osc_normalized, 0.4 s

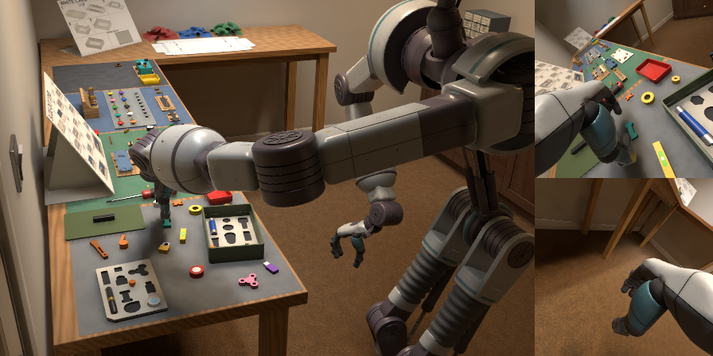R 74 -415 515, 0 -1 -100, 50 -86 1, 60, tips 21 18 153, 30 98 155, 6 98 154. L 703 -227 894, 1 1 -100, 10 100 1, 28, tips 24 -24 133, 25 -92 135, 8 -54 93. Base. Camera 806 1131 1676, -24 -86 -45, -97 26 2

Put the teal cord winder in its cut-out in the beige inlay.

[0.000, 0.000, 0.000, 0.000, 0.000, 0.000, -0.01, 0.000, 0.000, 0.000, 0.000, 0.000, 0.000, 0.000, 0.000, 0.000, 0.004, 0.003, -0.095, 0.000, 0.000, 0.000, 0.52, 0.000, 0.000, 0.000, 0.000, 0.000, 0.000, 0.000, 0.000, 0.000, 0.000, 0.000, 0.000]
